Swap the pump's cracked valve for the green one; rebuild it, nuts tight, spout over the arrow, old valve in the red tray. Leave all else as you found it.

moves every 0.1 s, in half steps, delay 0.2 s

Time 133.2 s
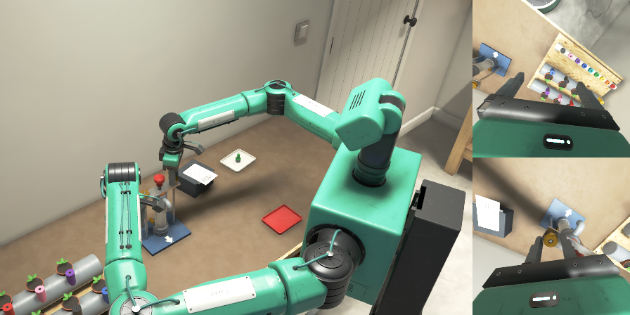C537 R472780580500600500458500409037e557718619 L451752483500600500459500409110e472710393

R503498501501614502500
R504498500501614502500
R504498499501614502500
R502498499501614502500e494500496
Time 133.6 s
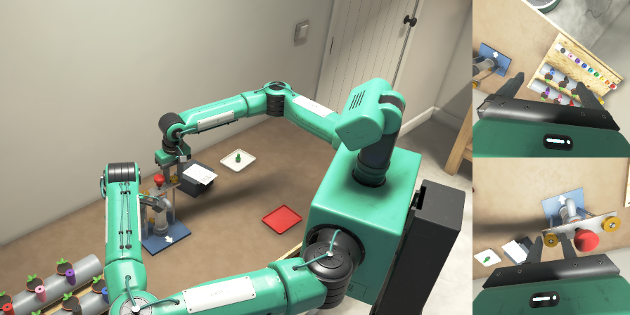C537 R472780580500600500405500470037e557719619 L450752483500600500459500409110e472710393

R502498499503614501500
R503498501500614500500
R502498499500614500500
R503498501501614502500
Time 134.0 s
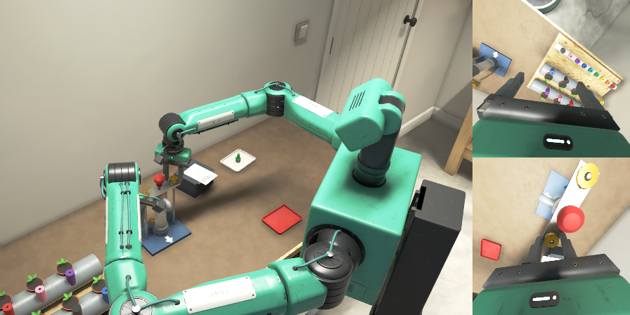C537 R472780580500600500414500550037e557719618 L450752483500600500459500409110e472710393

R504498499503614501500
R504500499503616501500
R502500499501614502500
R503498501501614502500e494500496
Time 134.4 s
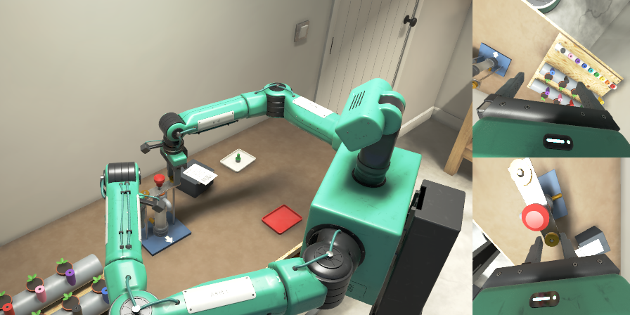C537 R472780580500600500480500598037e557720618 L451752483500600500459500409110e472710393

R503496501500614500500
R502496499503614501500
R502500499503614501500
R502498499501614502500
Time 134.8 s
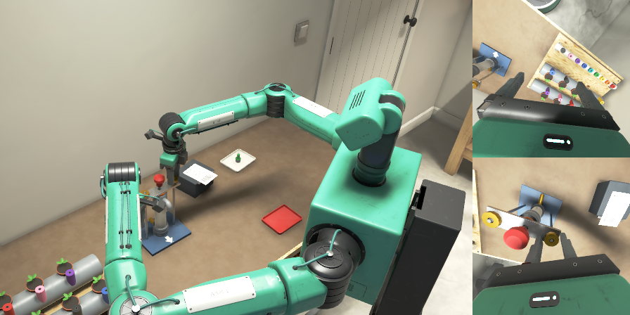C537 R472780580500600500550500587037e557720618 L451752483500600500459500409110e472710393

R503498501500614500500
R504498500500614500500
R504498499503610501500
R502498499503594501500
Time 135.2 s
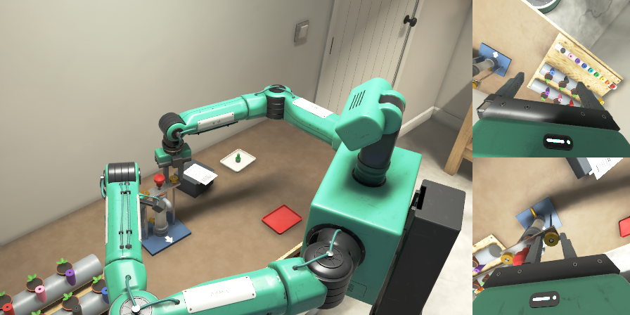C537 R472780580500600500599500511037e557722618 L450752483500600500459500409110e472710393

R502498499500572500500
R503500501500540500500
hold
R502498499500502500500
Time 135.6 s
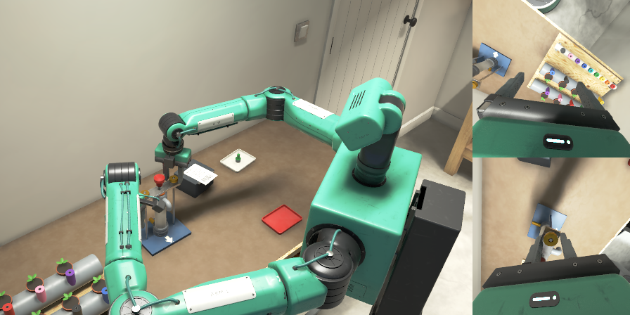C537 R472780580500600500595500469037e557723618 L450752483500600500459500409110e472710393

R504498499500500500463
hold
hold
R504498499
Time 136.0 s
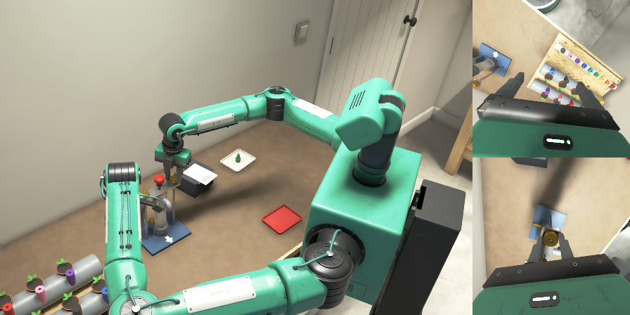C537 R472780580500600500595500468028e557723618 L450752483500600500459500409110e472710393

R504498499500492500500
R504498499500454500500
R504498499498412501500
R504496500497388499500e495490498
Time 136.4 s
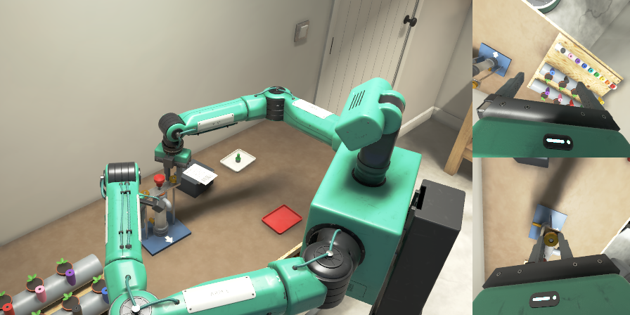C537 R472780580500600500599500490028e557723618 L450752483500600500459500409110e472710393

R504496500499386498500
R502496499499386498500
R502496499499384498500
R502496499499386498500
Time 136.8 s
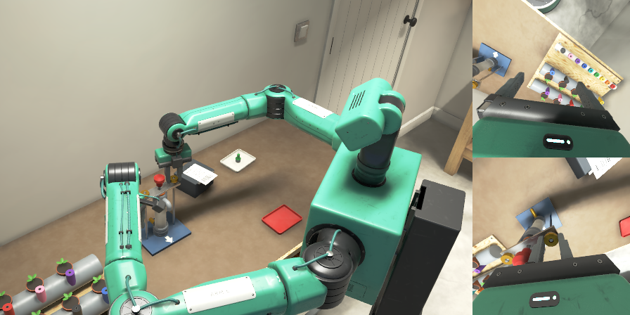C537 R472780580500600500581500559028e557721619 L451752483500600500459500409110e472710393

R502496499499386498500
R502496499499386498500
R502496499499386498500
R501496497497386499500
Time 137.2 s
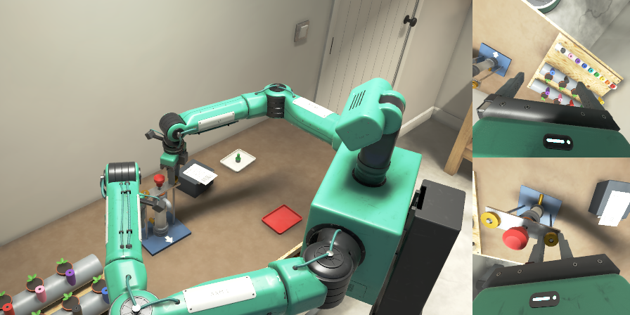C537 R472780580500600500501500600028e557720619 L451752483500600500459500409110e472710394

R501496497497386499500
R501496497497386499500
R501496497497384499500
R502496495497386499500
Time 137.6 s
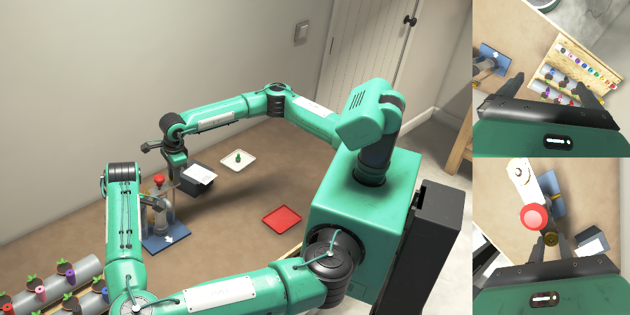C537 R472780580500600501427499568028e557720619 L451752483500600500459500409110e472710394

R502496495497386499500
R502496495497384497500e491492493
R502496495499384496500
R502496495499386496500
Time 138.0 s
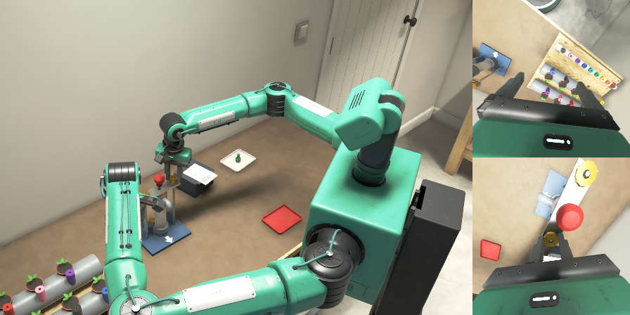C537 R472780581499600500400499501028e557719619 L450752483500600500459500409110e472710393

R505494496499386496500
R505494496499386496500
R505494496499386498500
R505496496499386498500
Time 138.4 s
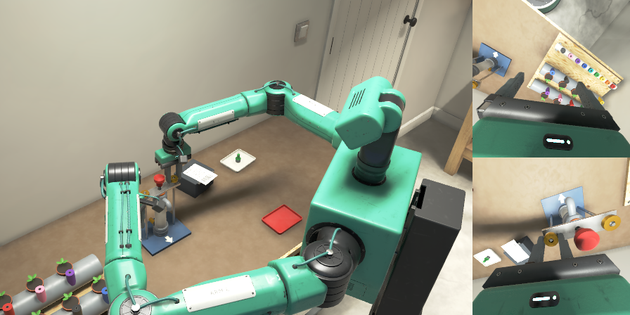C537 R471779580500600500432500427028e557718619 L450752483500600500459500409110e473709393

R505498496499390498500
R506498498499406498500
R506498498499430498500
R506498498499460498500
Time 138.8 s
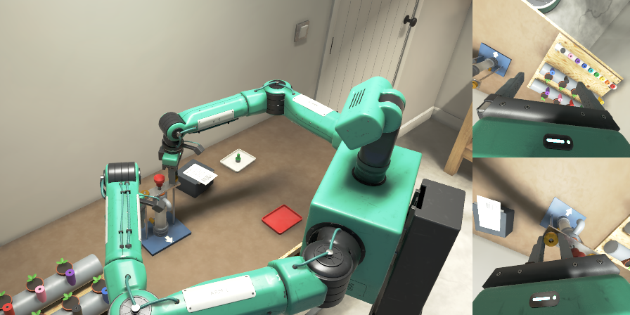C537 R471779580499600501509501400028e557717619 L450752483500600500459500409110e473709393

hold
hold
hold
R506480498
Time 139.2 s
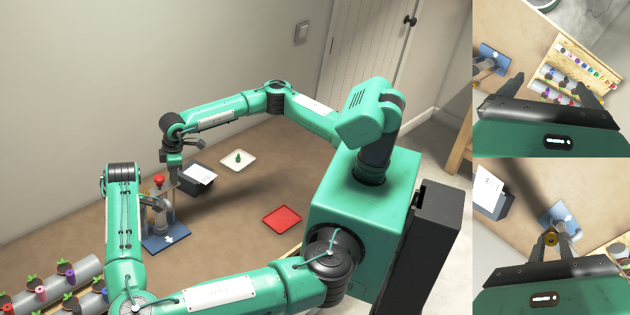C537 R471779580500600501521501402028e557717619 L450752483500600500459500409110e473709393

R507464495499504498500
R511466480499518498500
R518484460500536500500
R527502438501560502500
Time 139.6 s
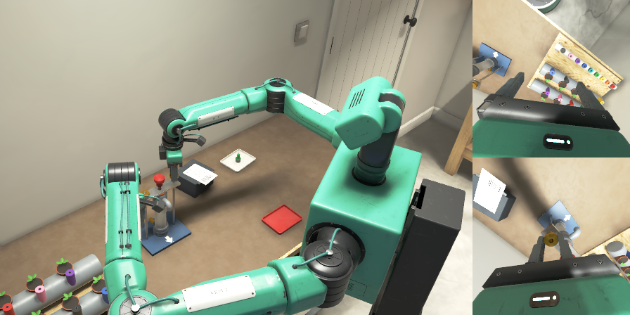C537 R472774578500600500516500401028e557715619 L451752483500600500459500409110e473709393

R534518419501578502500
R538532411500590500500e480518482
R538542411500596500500
R536556423500596500500
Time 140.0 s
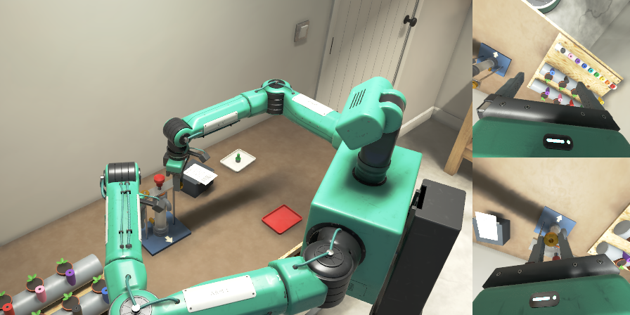C537 R479778563500600501464501407028e555717617 L451752483500600500459500409110e473710393

R532572431501596502500
R527584444501594502500
R525588449501592502500
R524590454498592501500
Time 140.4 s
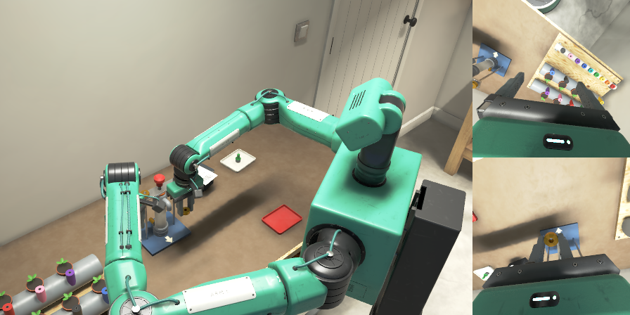C537 R485793548500600501412501452028e551726612 L450752483500600500459500409110e472710394

R524590452499592503500
R523588454501592502500
R523588454501590502500
R519580462501580502500
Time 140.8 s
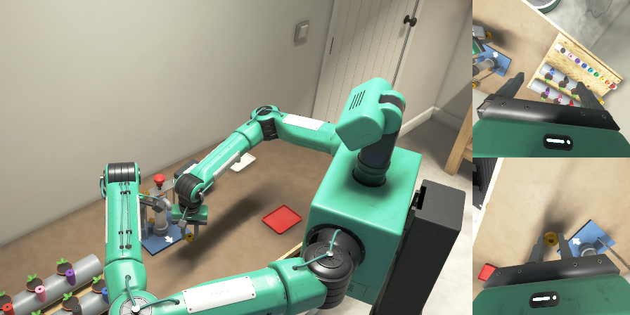C537 R489815537500600500403500525028e550740606 L450752483500600500459500409110e472710394

R515572468501568502500
R511558478500544500500
R508548488500520500500
R505536496
